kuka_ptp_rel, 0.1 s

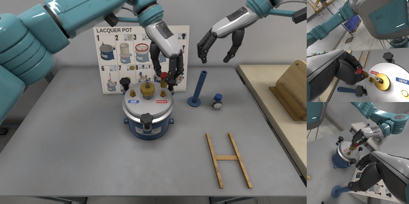R joints 112 43 -88 75 125 -79 -55, 560 -194 1033, 0 0 -100, 3 100 0, 52, tips 15 13 124, 21 81 125, 4 81 125. L joints 105 5 -78 57 123 -93 -72, 501 -32 1017, -1 0 -100, 63 77 -1, 14, tips 16 -32 124, 23 -61 125, 4 -62 125. Torso joints 229. Base. Head 0 50. Camera 178 -1 1279, 64 0 -77, 0 -100 0

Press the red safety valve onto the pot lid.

R: PTP_REL {A1 0.00, A2 0.07, A3 0.01, A4 0.07, A5 0.01, A6 0.00, A7 0.00}
R: GRIP(52.2)
L: PTP_REL {A1 -0.72, A2 -0.17, A3 -0.16, A4 -0.08, A5 -0.53, A6 0.47, A7 -0.35}
L: GRIP(0.0)
